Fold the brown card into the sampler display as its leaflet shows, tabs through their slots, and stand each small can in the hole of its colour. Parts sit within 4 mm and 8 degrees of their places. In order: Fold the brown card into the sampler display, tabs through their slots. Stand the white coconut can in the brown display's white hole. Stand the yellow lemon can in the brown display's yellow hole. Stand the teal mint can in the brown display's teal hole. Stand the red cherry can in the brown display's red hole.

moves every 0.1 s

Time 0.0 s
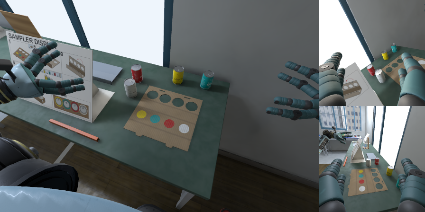C552 R576565320417507556556493583112t519434631i519566631m481566631r481434631e592606234 L437568343573507568560540431111t519566631i519434631m481434631r481566631e426613255 E524552

R500499499 L500499499
B500503500
B499512501
R499500499 L499500499 B497524502
B496536503
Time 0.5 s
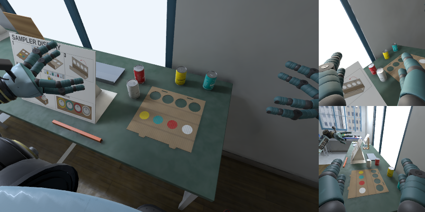C552 R576566320417506556556494583112t519434631i519566631m481566631r481434631e592606234 L436568343573507568560540431111t519566631i519434631m481434631r481566631e425613255 E524552

B495546504
B494555504
B493561505
B492564505
B492564506
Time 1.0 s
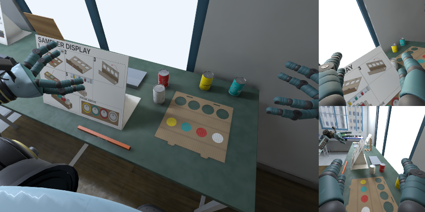C552 R576565320417507556556493583112t519434631i519566631m481566631r481434631e595606233 L437568343573507568560539431111t519566631i519434631m481434631r481566631e429613254 E524552

B493563505
B494559505
B494552504
B495543503
B496533502
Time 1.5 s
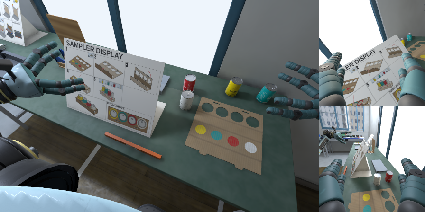C552 R577565320417507556556493583112t519434631i519566631m481566631r481434631e595606233 L438569343573507568560539431111t519566631i519434631m481434631r481566631e429613254 E524552

B498521502
B499509501
hold
hold
hold
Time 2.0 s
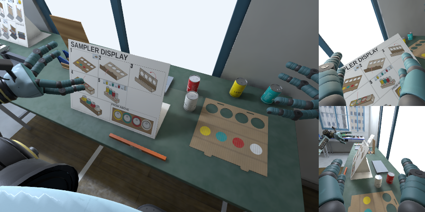C552 R576566320417506556556493583112t519434631i519566631m481566631r481434631e591606234 L437568343573507568560540431111t519566631i519434631m481434631r481566631e425613255 E524552

hold
hold
hold
hold
hold
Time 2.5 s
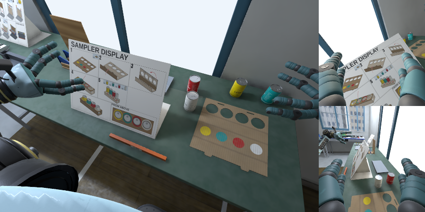C552 R576565320417507556556493583112t519434631i519566631m481566631r481434631e592606234 L437568343573507568560539431111t519566631i519434631m481434631r481566631e426613255 E524552

R500501499 L500501499
R500506499e500507500 L500506499e500507500
R499514499e500515500 L499515499e500515500
R500524499e500523500 L500524499e501523500
R500532499e499529498 L500532499e503528498
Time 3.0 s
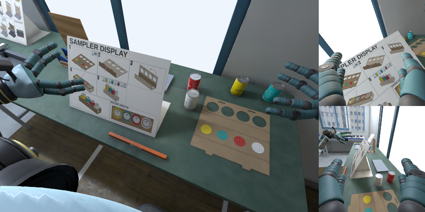C552 R576566320417507556556493583112t519434631i519566631m481566631r481434631e592605234 L437569343573507568560539431111t519566631i519434631m481434631r481566631e426612254 E524552

R500534499e498531498 L500533499e503530498
R500532498e499530499 L500532498e502530499
R500529498e500529500 L500529498e500529500
R500528499e500529500 L500529499e500529500
R500527499e501528501 L500527499e499529500
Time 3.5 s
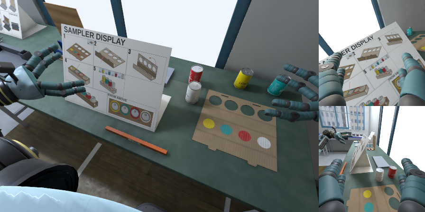C552 R576567320417507556556493583112t519434631i519566631m481566631r481434631e592606234 L437570343573507568560540431111t519566631i519434631m481434631r481566631e427613254 E524552

R500528499e500529501 L500528499e499529500
R500529499e500529500 L500528499e499529500
R500528499e500529500 L500528499e499529501
R500523499e502527502 L500523499e497528503
R500515499e502520503 L500515499e496522503
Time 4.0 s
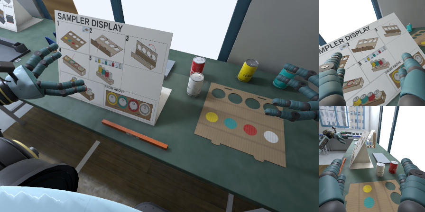C552 R576567320417507556556493583112t519434631i519566631m481566631r481434631e592605234 L437569343573507568560539431111t519566631i519434631m481434631r481566631e427613254 E524552

hold
hold
hold
hold
E496500
E477497
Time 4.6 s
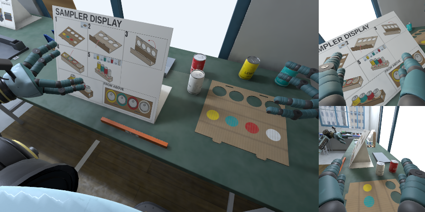C552 R576565320417507556556493583112t519434631i519566631m481566631r481434631e592606235 L437568343573507568561540431111t519566631i519434631m481434631r481566631e426613255 E524552

E445494
E412490
E390487
E388487
E405489
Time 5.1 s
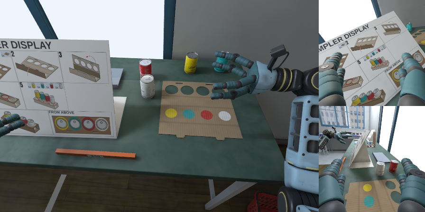C549 R536566341402507519518493598112t519434631i519566631m481566631r481434631e585607269 L399569307540507591583539461111t519566631i519434631m481434631r481566631e424614222 E501549

E438493
hold
hold
hold
hold
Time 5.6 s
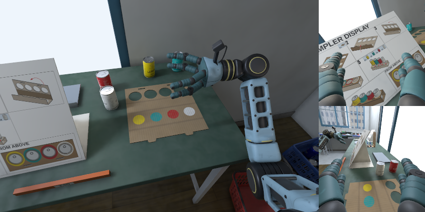C548 R512567346400507497497493600112t519434631i519566631m481566631r481434631e575607286 L386569283520507598590539479111t519566631i519434631m481434631r481566631e428615205 E488548

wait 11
R501502501498502498500t500506500i500494500m500494500r500506500 L507502500498503500500t500494500i500506500m500506500r500494500
R501504503497504496500t500512500i500488500m500488500r500512500 L514504501495506499500t500488500i500512500m500512500r500488500
R502508506494507492500 L525506503491511498500t500488500i500512500m500512500r500488500
R502511509491510489500t500511500i500489500m500489500r500511500 L533508504488515498500t500489500i500511500m500511500r500489500
R502513512489513486500t500511500i500489500m500489500r500511500 L540509505486519498500t500489500i500511500m500511500r500489500
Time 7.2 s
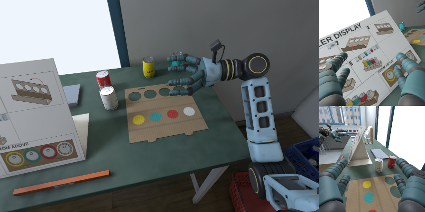C548 R513569348401513502502499600092t519446631i519554631m481554631r481446631e577607286 L392571284528514595588536469091t519553631i519446631m481446631r481554631e426613203 E488548

R502515514487515485500t500511496i500489498m500489498r500511498 L543510506485521499500t500489500i500511500m500511500r500489500
R503516515486516484500t500511491i500489494m500489494r500511494 L545509507485523500500t500489500i500511500m500511500r500489500
R503516515486516483500t500515484i500488487m500488487r500512487 L545508508485523500500t500489500i500511500m500511500r500489500
R503516515486516483500t500515484i500484483m500484483r500516483 L545506509486524501500t500489500i500511500m500511500r500489500
R502516515486516483500t500512487i500486485m500486485r500514485 L545504510486524503500t500495500i500510500m500510500r500490500
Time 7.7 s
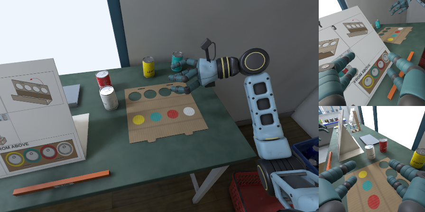C548 R513576354408536517523514596053t519467618i519536622m481536622r481464622e582603288 L409575287554531578574527439059t519537631i519461631m481461631r481539631e417609201 E488548

R502516516486516483500t500505495i500489489m500489489r500511489 L546502512487525505500t500495500i500505500m500505500r500495500
R502516516486516483500t500503497i500496495m500496495r500504495 L547501515488525506500t500499500i500501500m500501500r500499500
R502517516486516483500i500498497m500498497r500502497 L548499518490524509500t500492498i500509498m500509498r500491498
R502517516487516483500t500502499i500498500m500498500r500502500 L550498521492523511500t500499500i500501500m500501500r500499500
R502516516487516483500t500506497i500491496m500491496r500509496 L553497525494521515500t500493499i500511498m500511498r500489498
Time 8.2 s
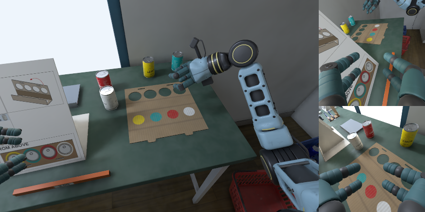C548 R514583360423559525547524585036t519474611i519526611m481526611r481474611e584598293 L428576293572547552548520415043t519529630i519470631m481470631r481530631e400601209 E488548

R502516516487516483500t500502499i500497499m500497499r500503499 L555497528496519517500t500503500i500498500m500498500r500502500
R503515516487516483500t500505497i500492496m500492496r500508496 L555498529498515520500t500502500
R503515515487516483500t500497501i500504500m500504500r500496500 L554500529500511522500
R502515515487516483500 L552504528502506524500e472446562
R502516515487516484500 L551507527503502525500e492467574
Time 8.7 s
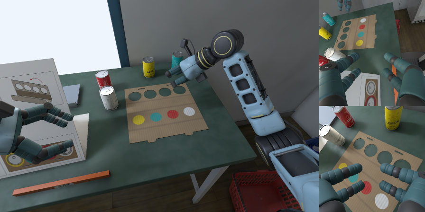C548 R515590367444579527568525569030t519476610i519523609m481523609r481478609e580591301 L449576303565568534523525406047t519532631i519468631m481468631r481532631e382580228 E488548

R501516516486516483500 L550511524505499526500
R502516517486516483500i500502501m500502501r500498501 L551513521505496527500
R501516517486516483500 L551516517506494527500
R502517516487516483500 L550519513506492526500
R501517516487516483500 L549522508506490526500
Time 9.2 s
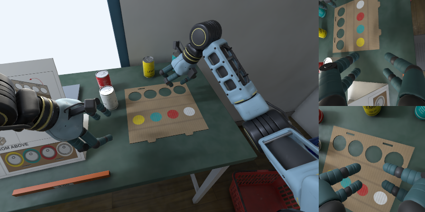C548 R516597373469593519586519548035t519475610i519526610m481526610r481474610e572583308 L467583311537584539516536408047t519532631i519468631m481468631r481532631e390577259 E488548

R501516516487516483500 L548524504505489525500e552485567
R501516516487515483500 L547527500505488524500e554476562
R501516516487515484500 L544529497505487523500e556470555
R501514514489513486500 L538528495505488521500e554468546
R501511511491511488500 L531525494504489517500e549472535
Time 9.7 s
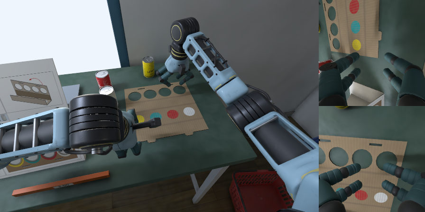C548 R516604380492600505596506527035t519475610i519526610m481526610r481474610e558573314 L484594312502588547517546413047t519532631i519468631m481468631r481532631e411569282 E488548

R501507506494507492500 L520517494503492512500e535478523
R500503503497504495500 Le520489511
R499501500 L504504497
hold
hold
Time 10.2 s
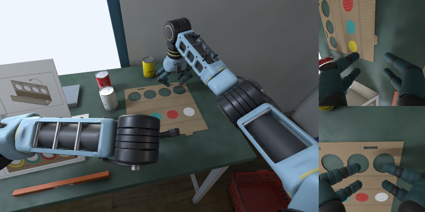C548 R517606382500600500598500521035t519475610i519526610m481526610r481474610e552567315 L489599311489586549518550416047t519532631i519468631m481468631r481532631e420565288 E488548

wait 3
R500499498
R500498497
L500499498
hold
hold
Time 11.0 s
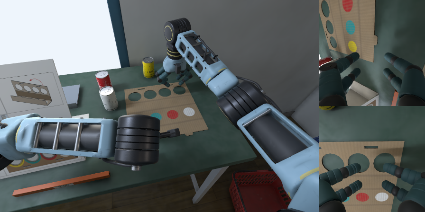C548 R517606381500600500598500521035t519475610i519526610m481526610r481474610e552568315 L489599311489586549518550415047t519532631i519468631m481468631r481532631e420565288 E488548

hold
R501510498 L500508499e497496500
R501520497 L500516498e496493500
R501530497 L500523498e496488501
R500533497 L500524498e497487501
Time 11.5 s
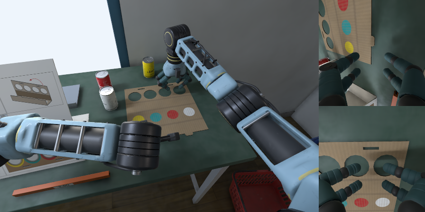C548 R517612381500600500598500521035t519475610i519526610m481526610r481474610e553570315 L489603311489586549518550416047t519532631i519468631m481468631r481532631e419563288 E488548

R500528498 L500520498e497488501
R500520498 L500514498e498489501
R500511498 L500508498
hold
hold
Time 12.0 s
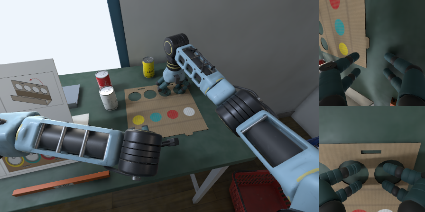C548 R517618381500600500598500521035t519475610i519526610m481526610r481474610e553573314 L489608310489586549518550416047t519532631i519468631m481468631r481532631e419559289 E488548

Rt500499500
hold
hold
Rt500504499i500496499m500496499r500504499
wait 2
Rt500505500i500495500m500495500r500505500
Rt500505500i500495500m500495500r500505500
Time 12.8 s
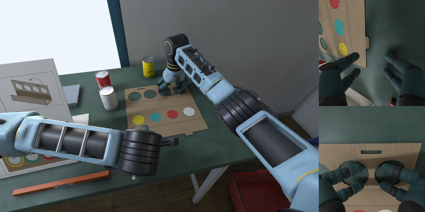C548 R517618381500600500598500521027t519479609i519522609m481522609r481478609e553573314 L489608310489586549518550415047t519532631i519468631m481468631r481532631e419559289 E488548

Rt500505500i500495500m500495500r500505500
Rt500505500i500495500m500495500r500505500
Rt500502499i500496498m500496498r500504498
Rt500507494i500488492m500488492r500511492
Rt500511491i500482486m500482486r500517486
R501499498t500512490i500481485m500481485r500519485
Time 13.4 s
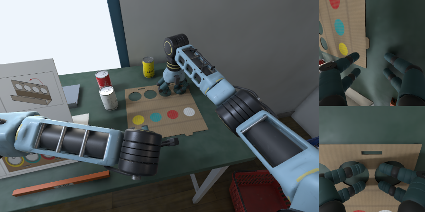C548 R517618381500600500598500521022t519481609i519519609m481519609r481480609e553573314 L489608310489586549518550415047t519532631i519468631m481468631r481532631e419559289 E488548

R501493497
R502488491
R503485482
R505483477
R504482479
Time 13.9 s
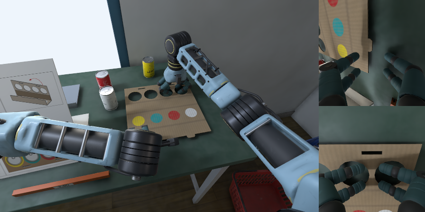C548 R518614376500600501598500521021t519482609i519519609m481519609r481481609e557576313 L489608310490586549518550415047t519532631i519468631m481468631r481532631e419559289 E488548

R503484486
R501489492
R500494496
hold
hold
hold
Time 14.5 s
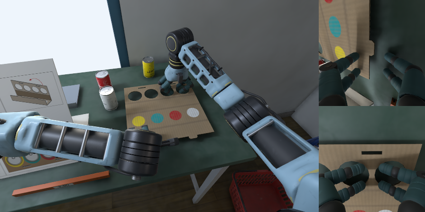C548 R518611374500600500598500521021t519482609i519519609m481519609r481481609e559577312 L489608310489586549518550415047t519532631i519468631m481468631r481532631e419559289 E488548

L499500505
L497500511
L496500517
L495500519
L495500519
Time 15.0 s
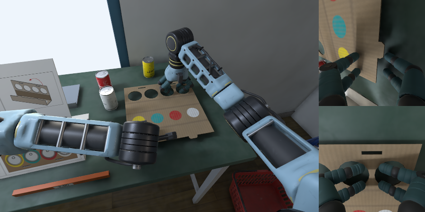C548 R518611374500600500598500521021t519482609i519519609m481519609r481481609e559577312 L488608315489587549518550415047t519532631i519468631m481468631r481532631e418558288 E488548

L496500516
R500500499 L497501512498500499500
R500502499 L498502507496500499500
R500506499 L499503504491500498500
R500509499 L499505502487500497500
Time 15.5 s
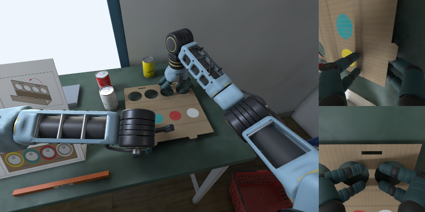C548 R518612374500600500598500521021t519482609i519519609m481519609r481481609e559577313 L487609320490589544519545413047t519531631i519468631m481468631r481532631e416558288 E488548

R500512499 L499507502483500496500r500500501
R500514499 L499508501479500495500
R500514498 L499509502477500495500t500502501
R499513498 L499508502476500495500i500500501m500500501r500503501
R499510498 L499507503476500495500t500503501
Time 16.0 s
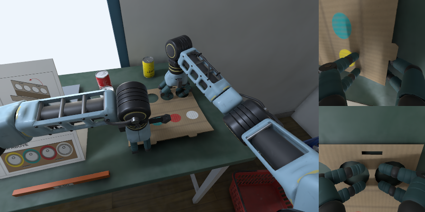C548 R518617374500600500598500520021t519482608i519519609m481519609r481481609e559579312 L487611320496598518520518404047t518531631i519467631m481468631r481530631e416560287 E488548

R499507498 L499505504476500495500t500504501i500501501r500505501
L499503506477500495500
L498500508477499495500r500502500
L497498512476499495500t501494499i500507499m500507499r500490498
Rt500511493 L497497515475499495500t501483497i500519496m500519496r500474494
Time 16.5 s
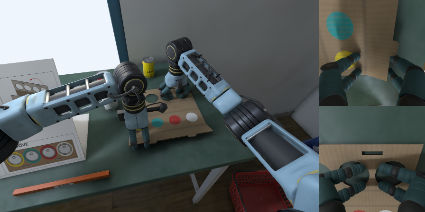C548 R518618375499600500598501520021t519482608i519519609m481519609r481481609e559580312 L486611322502599489520489403050t518538632i519471630m481471630r481537632e419562289 E488548

L496497518475499495500t501473493i500530490m500530490r500460487
L496497520476499495500t501469490i500532487m500531487r500455482
L497496522480498495500t501476493i500520491m500520491r500465487
L497498522483498496500t500487498i500504500m500504500r500481494e534491510
L497498520488499497500t500501503i500492506m500494506r500496501
